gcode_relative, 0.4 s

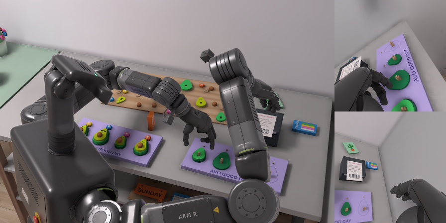R 519 -178 328, 0 0 -100, 100 0 0, 96, tips 15 -12 123, 21 106 124, 4 106 125, -13 107 122, -28 104 102. L 495 10 84, 0 0 -100, -73 68 0, 54, tips 15 -5 126, 21 -90 127, 5 -57 111, -10 -40 66, -21 -39 60. Base. Camera -122 -769 1034, 42 65 -63, 83 -56 -3

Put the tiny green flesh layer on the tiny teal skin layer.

T2 G91 G1 X0.0 Y0.0 Z0.0 A0.0 B0.0 C0.0 S70.8
T2 M100 (thumb) 0.2 6.2 -1.4
T2 M100 (index) -3.2 -6.9 -2.1
T2 M100 (middle) 0.9 5.4 -21.6
